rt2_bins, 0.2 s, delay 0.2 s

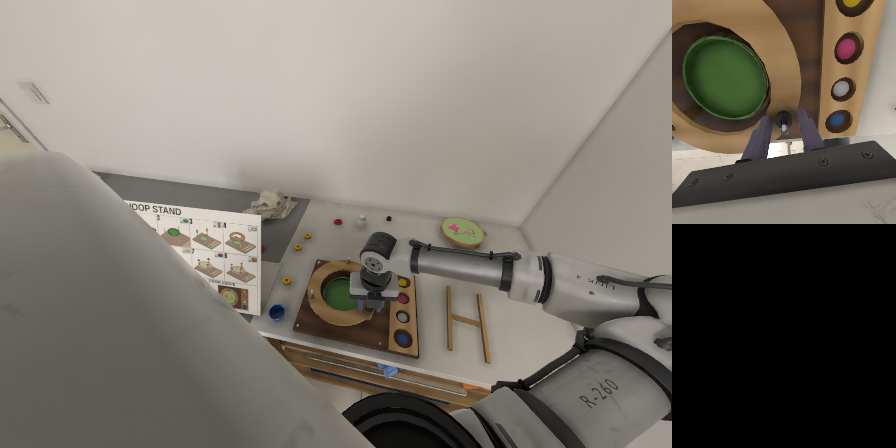R 521 157 78, 1 -1 -100, 55 -84 1, 36. Base. Camera 236 51 648, 58 45 -68, 61 -79 0

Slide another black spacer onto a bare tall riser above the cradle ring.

0 128 128 139 128 128 128 171 128 128 128
